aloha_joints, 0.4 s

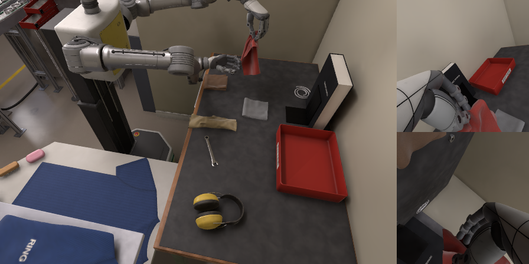R joints 93 11 -120 93 -4 -92 46, 691 109 1096, 89 -45 6, 45 89 0, 26, tips 15 30 134, 25 72 136, 6 72 135, -11 73 132. L joints 77 47 -43 96 69 -74 33, 754 104 1280, 8 -15 -99, -86 49 -14, 0, tips 18 -48 132, 24 -61 135, 6 -59 134, -11 -57 131. Torso joints 807. Base. Camera 689 -902 1820, -12 61 -78, 98 19 -1
[1.335, 0.812, -0.752, 1.668, 1.209, -1.299, 0.574, 0.00, 0.018, -0.048, 0.132, 0.024, -0.061, 0.135, 0.006, -0.059, 0.134, -0.011, -0.057, 0.131, 1.624, 0.199, -2.096, 1.622, -0.070, -1.603, 0.797, 0.25, 0.015, 0.030, 0.134, 0.025, 0.072, 0.136, 0.006, 0.072, 0.135, -0.011, 0.073, 0.132, 0.807, 0.000, 0.000, 0.000]

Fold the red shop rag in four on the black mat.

[1.337, 0.813, -0.751, 1.667, 1.211, -1.300, 0.574, 0.01, 0.019, -0.062, 0.125, 0.023, -0.050, 0.131, 0.006, -0.055, 0.132, -0.011, -0.057, 0.131, 1.589, 0.234, -2.078, 1.552, -0.130, -1.536, 0.760, 0.25, 0.015, 0.029, 0.135, 0.025, 0.072, 0.136, 0.006, 0.072, 0.136, -0.011, 0.073, 0.132, 0.806, 0.000, 0.000, 0.000]
